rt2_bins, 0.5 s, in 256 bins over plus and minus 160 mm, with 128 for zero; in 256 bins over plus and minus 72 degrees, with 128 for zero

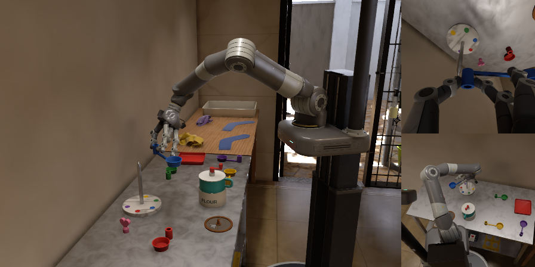R 701 -133 298, 49 29 -82, -51 86 0, 20, tips 0 -24 175, 30 94 177, 0 19 178, -30 96 176. Base. Camera 708 1321 802, -13 -94 -30, -99 15 -2

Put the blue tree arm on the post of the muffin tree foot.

0 183 132 120 128 128 157 247 128 128 128 128 128 128 128 128 128 128 128 128 128 128 128
